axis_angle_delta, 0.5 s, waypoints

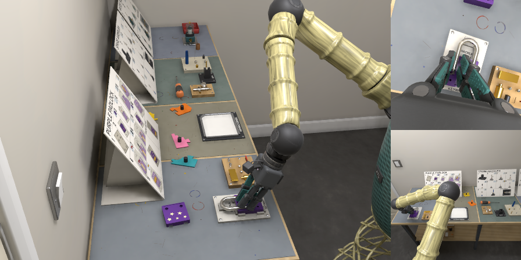R 611 139 49, 41 8 -91, 20 -98 0, 16. Base. Camera 679 1081 930, 7 -83 -56, -100 -8 -1

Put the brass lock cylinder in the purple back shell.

position: 0.0 -3.2 3.2; gripper: 2.9
base: 0.0 0.0 0.0
